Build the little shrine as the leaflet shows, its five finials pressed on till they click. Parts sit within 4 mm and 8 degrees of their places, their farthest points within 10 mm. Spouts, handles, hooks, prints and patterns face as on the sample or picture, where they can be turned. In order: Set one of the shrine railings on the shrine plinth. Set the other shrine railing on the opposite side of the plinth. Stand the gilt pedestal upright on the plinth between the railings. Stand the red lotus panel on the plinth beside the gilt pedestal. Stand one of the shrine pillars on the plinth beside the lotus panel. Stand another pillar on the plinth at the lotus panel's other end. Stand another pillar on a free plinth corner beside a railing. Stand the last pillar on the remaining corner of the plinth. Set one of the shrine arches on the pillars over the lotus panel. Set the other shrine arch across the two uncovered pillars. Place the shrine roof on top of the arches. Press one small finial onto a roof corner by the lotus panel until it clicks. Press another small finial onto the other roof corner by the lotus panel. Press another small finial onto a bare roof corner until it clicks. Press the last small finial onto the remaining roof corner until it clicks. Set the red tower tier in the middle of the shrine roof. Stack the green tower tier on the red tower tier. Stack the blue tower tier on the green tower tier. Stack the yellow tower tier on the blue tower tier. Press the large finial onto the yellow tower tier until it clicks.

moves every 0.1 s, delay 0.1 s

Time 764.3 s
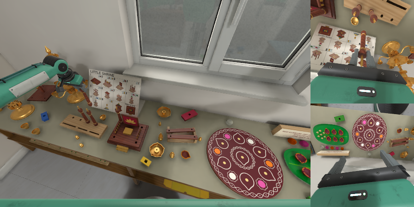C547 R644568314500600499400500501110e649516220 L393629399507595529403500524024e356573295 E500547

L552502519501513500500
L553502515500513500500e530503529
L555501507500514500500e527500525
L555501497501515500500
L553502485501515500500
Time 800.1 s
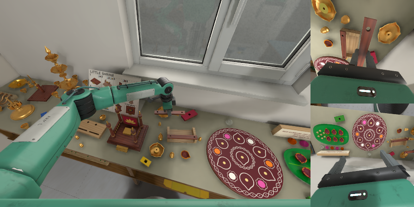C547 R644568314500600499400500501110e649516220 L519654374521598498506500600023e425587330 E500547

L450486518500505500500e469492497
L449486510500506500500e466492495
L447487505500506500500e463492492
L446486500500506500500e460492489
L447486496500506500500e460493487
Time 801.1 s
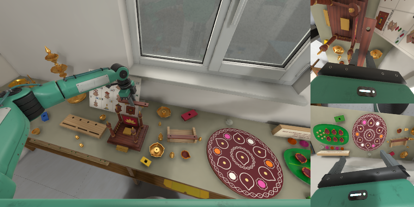C547 R644568314500600499400500501110e649516220 L465640381520598495526500597023e386578320 E500547

L495498499
L499499499
hold
L498499497
L495500486
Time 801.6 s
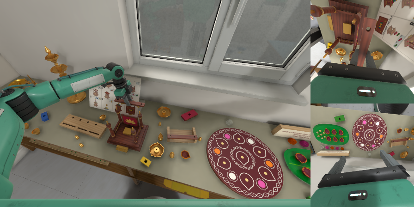C547 R644568314500600499400500501110e649516220 L461640381520598494527501596023e383577319 E500547

L493501476501501500500
L493504478
L496508486
L498509494
L499507499
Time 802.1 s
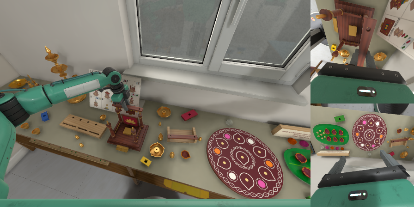C547 R644568314500600499400500501110e649516221 L459642373520598495528500596023e377579315 E500547

L499506500
L499505499
L499502498
L499500498
hold
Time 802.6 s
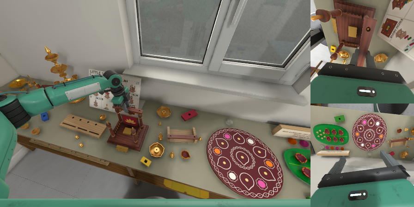C547 R644568314500600499400500501110e649516220 L459645372520598494528500596023e377580314 E500547

hold
L499505499
L499511499
L499512499
L499509499e503501502
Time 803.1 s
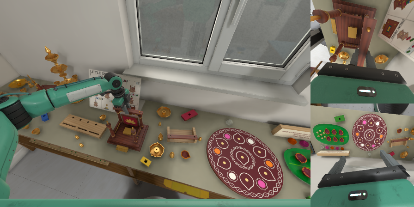C547 R644568314500600499400500501110e649516220 L459649372520598494528500596023e378581314 E500547

L499507499
L499505499
L499504499
hold
hold
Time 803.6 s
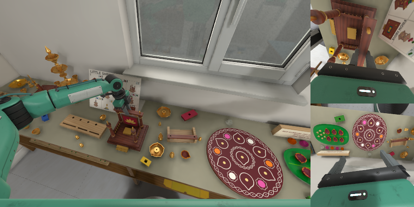C547 R644568314500600499400500501110e649516221 L459651373520598495528500596023e378582315 E500547

hold
L499502499
L499500499500500500514
hold
hold
L499498498
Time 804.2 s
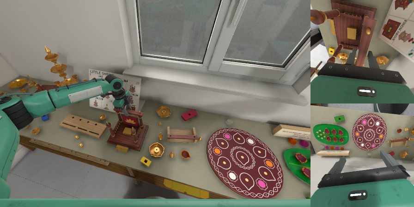C547 R644568314500600499400500501110e649516220 L459651372520598494528500596037e378582314 E500547

L499498498
hold
hold
hold
L499495499
L499491499
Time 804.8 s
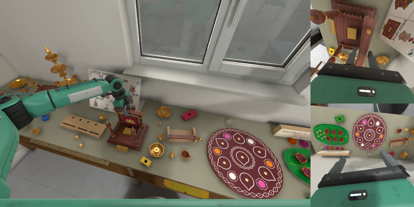C547 R644568314500600499400500501110e649516220 L459651372520598494528500596037e378582314 E500547

L499486499
L502483498500500500497
L514482495500499500500
L528484491500498500500
L540493488500497500500
